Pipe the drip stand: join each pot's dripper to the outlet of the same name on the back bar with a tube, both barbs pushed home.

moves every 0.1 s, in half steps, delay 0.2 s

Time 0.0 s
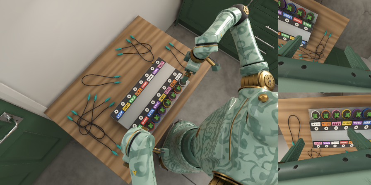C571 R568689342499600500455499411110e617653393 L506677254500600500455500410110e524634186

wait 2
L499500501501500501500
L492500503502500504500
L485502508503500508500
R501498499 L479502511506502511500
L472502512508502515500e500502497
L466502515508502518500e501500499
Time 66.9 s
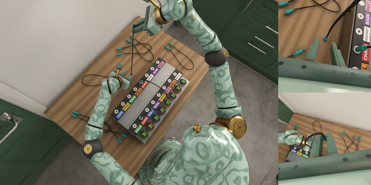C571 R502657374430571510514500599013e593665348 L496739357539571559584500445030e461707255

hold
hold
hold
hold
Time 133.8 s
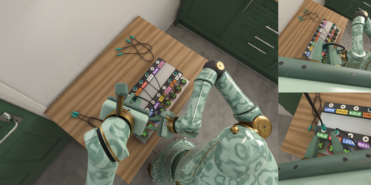C571 R521712283431571515521501598030e594677339 L504628289526571565593500462012e483648213

R493508502502500504500e501498501
R483516503503500508500e500492497
R470516505503500508500e494498495
R462510505
R465504505
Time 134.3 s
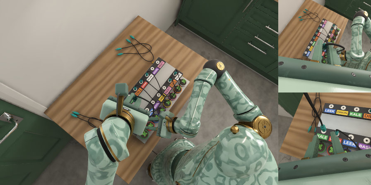C571 R519715283429568516521500598030e594676338 L504628289526571565593500462012e483648213

R475500506
R489498503
R497498500
hold
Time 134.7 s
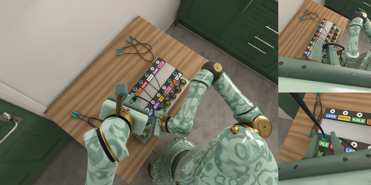C571 R512716285428567516521500598030e592678337 L504628289526571565593500462012e483648213

R501500499499500501470
hold
hold
hold
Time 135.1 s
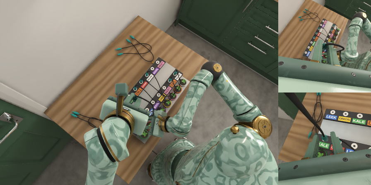C571 R512716285428567515521500598013e592678337 L504628289526571565593500462012e483648213

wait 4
R499504499501500499500 L486506500
R491512497 L458518504
R483528495500500497500e487506490 L431536503
R474544495498500493500e483504486 L415554502
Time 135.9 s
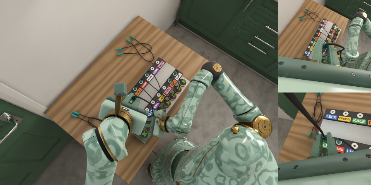C571 R511717284428567516521500598013e591679337 L501629290526571565593500462012e482649213

R474548495e481510485 L418562502
R477544495498500496500 L426558502
R484532496 L449544501
R491522497 L473528499
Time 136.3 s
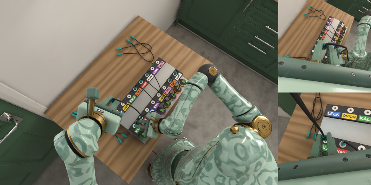C571 R506726284431570515521500598013e587681334 L484641290527571565593500462012e477658210

R497510497 L493512499
hold
hold
L501498499
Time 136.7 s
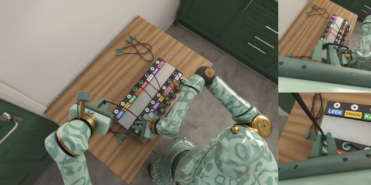C571 R505729283431571515521500598013e586683333 L480645291527571565593500462012e475660209

hold
R503500500
R506504500
R507508501
R504512501
R501516501500500497500
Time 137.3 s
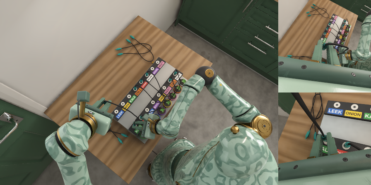C571 R505730283431571515521500598013e587684334 L480645290527571565593500462012e475660209

R500520500
R500528500498500496500
R500534500500500494500
R499538501498500493500
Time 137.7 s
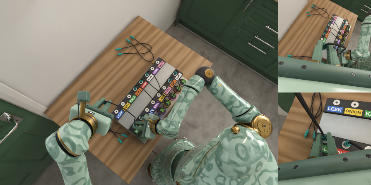C571 R506732284431570515521500598013e587685334 L480645290527571565593500462012e475660209

R499538501
R499534501497500492500
hold
hold
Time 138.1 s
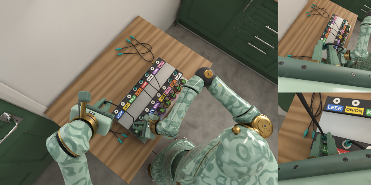C571 R506733284430570515521500598013e586686334 L481645290526571565593500462012e475660209

R500526500498500493500
R500516500500500494500 L496500502
R500506500500500497500
R501498499
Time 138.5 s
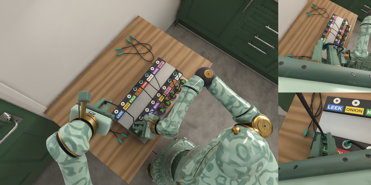C571 R506733284431570515521500598013e586686334 L480645290527571565593500462012e475660209

R501496499
hold
hold
hold
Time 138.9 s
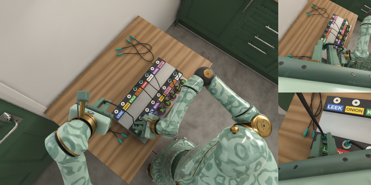C571 R505733284431571515521500598013e586686334 L480645290527571565593500462012e475660209

hold
R503494500
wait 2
R504496498500500503518
L501502499
R507494498 L497514494500502500500
R514488497 L490530488501506499500
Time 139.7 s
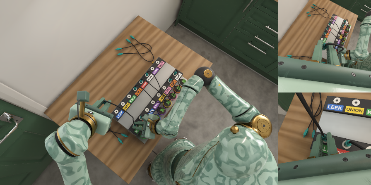C571 R505733284431571514521500598013e587686334 L480645291527571565593500462012e475660209

R531470493 L478558479501510499500
R551448490 L474582475501514501500
R565434487 L480596484501516501500
R565428490 L484606502500516500500
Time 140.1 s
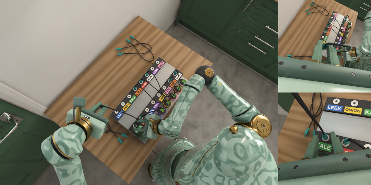C571 R511728283430570514521500598031e589682335 L476657287531571564590500456012e471669203

R569428505501494499500 L495610520499516499500
R573434525501488499500 L507608531500518500500
R574444547500480497500 L514606538500518500500
R571454564500474497500 L514606541500516500500
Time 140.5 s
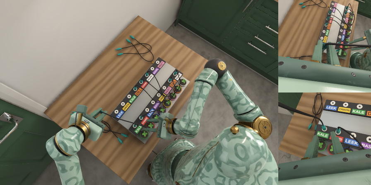C571 R525713283430570512517500599031e599673340 L474679290539570560584500446012e468681200

R573460574501470499500 L520602546500516500500
R574460576500468500500 L527594553500516500500
R574458576499468499500 L536584561500516500500
R574460576500470497500 L543578568500516500500
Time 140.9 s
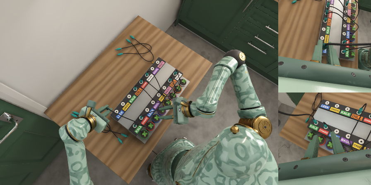C571 R539703297429570498496500600031e626677352 L478701300546570554576500436012e467691206

R572460576500468497500 L546574571501514501500
R573458574499468499500 L550572569501510501500
R574458576499468499500 L551568562500506500500
R574456576499468499500 L551562554500504500500
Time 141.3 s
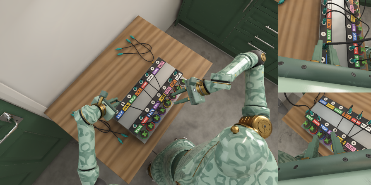C571 R554694313431570482475500597031e653682354 L488717314551571549569500428012e469697219

R573456574499468499500 L544548541
R573456574499468499500 L535538533
R573456571499468499500 L523524519
R568460567499470499500 L514514511
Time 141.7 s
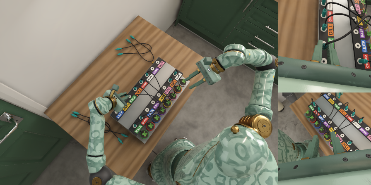C571 R570685329437570468454500589031e667684350 L497728324552571548568500426012e472703227

R552470552497478500500
R534480534500486500500
R517490516500492500500
hold
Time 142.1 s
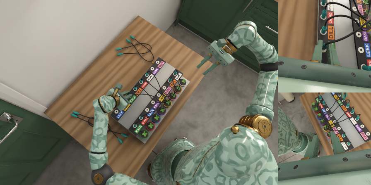C571 R581679340442570458441500581031e670683349 L499730325552571548568500427012e473704228

hold
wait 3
R499502499
R497502500
hold
